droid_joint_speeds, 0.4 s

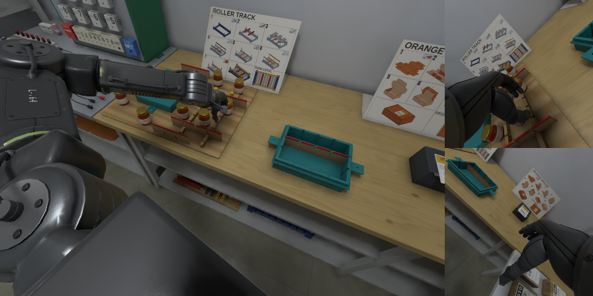R joints 46 121 -54 127 109 -38 -6, 356 -422 243, 0 0 -100, 97 26 0, 81, tips 13 -10 103, 18 89 104, 3 90 105, -11 90 102, -24 88 86. L joints 103 75 -122 117 41 -51 75, 512 350 126, 9 1 -100, -98 -20 -9, 34, tips 13 -16 104, 20 -63 105, 5 -63 105, -9 -34 55, -18 -32 50. Torso joints 721. Base. Head 36 52. Camera 113 44 584, 49 36 -79, 59 -81 0

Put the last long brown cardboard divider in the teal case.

[-0.01, -0.01, 0.01, -0.01, 0.00, 0.00, 0.00, 0.00, 0.000, 0.000, 0.000, 0.000, 0.000, 0.000, 0.000, 0.000, 0.000, 0.000, 0.000, 0.000, 0.000, 0.000, 0.000, -0.07, 0.47, 0.04, -0.21, 0.28, 0.35, -0.72, 0.57, 0.000, 0.000, 0.000, 0.000, 0.000, 0.000, 0.000, 0.000, 0.000, 0.000, 0.000, 0.000, 0.000, 0.000, 0.000, 0.000, 0.000, 0.000, 0.000, 0.00, 0.00]
